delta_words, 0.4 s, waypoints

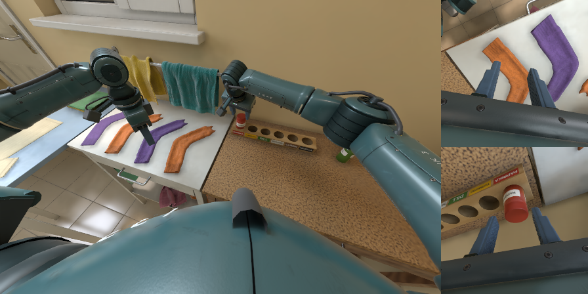R 83 376 496, 21 91 36, -87 0 50, 52. L -233 337 330, 0 100 0, -60 0 80, 43. Base. Camera 1271, 0 76 65, 100 0 0

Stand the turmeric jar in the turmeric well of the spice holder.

R right 34 up 7 near 23 cw 5 open 4 L right 0 B500500500
